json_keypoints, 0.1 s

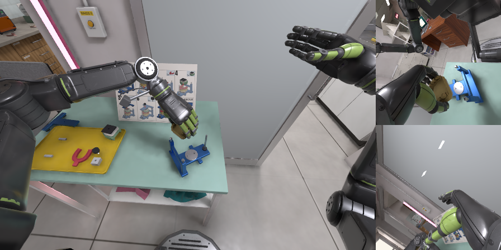R 473 -228 461, 10 99 10, 99 -11 12, 96, tips 15 -12 123, 21 106 124, 4 106 125, -13 107 122, -28 104 102. L 449 51 181, 17 -17 -97, 66 75 -1, 66, tips 16 -7 124, 21 -88 125, 5 -88 125, -12 -82 122, -27 -84 109. Base. Camera 104 5 568, 69 5 -73, 7 -100 0
{"right": {"points": [461.3, -347.0, 448.5, 415.7, -221.9, 453.7, 530.2, -234.5, 467.6], "thumb": [14.9, -12.0, 123.1], "index": [21.1, 105.6, 124.2], "middle": [3.9, 106.3, 125.3], "ring": [-12.5, 106.7, 121.6], "little": [-28.1, 104.4, 102.2]}, "left": {"points": [428.6, 71.6, 297.2, 477.5, 83.6, 180.1, 421.1, 19.0, 181.3], "thumb": [15.5, -6.9, 124.3], "index": [20.8, -87.6, 125.2], "middle": [4.5, -87.9, 125.3], "ring": [-12.4, -82.2, 121.6], "little": [-27.3, -84.0, 109.2]}, "base": [0.0, 0.0, 0.000]}

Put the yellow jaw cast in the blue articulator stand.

{"right": {"points": [461.3, -347.5, 448.5, 415.7, -222.3, 453.6, 530.1, -234.9, 467.6]}, "left": {"points": [428.8, 50.5, 293.0, 473.7, 47.5, 176.4, 417.6, 5.3, 177.0], "thumb": [15.6, -21.3, 123.5], "index": [21.0, -78.8, 125.2], "middle": [4.8, -82.1, 124.5], "ring": [-12.4, -82.6, 121.6], "little": [-27.3, -84.6, 109.1]}}
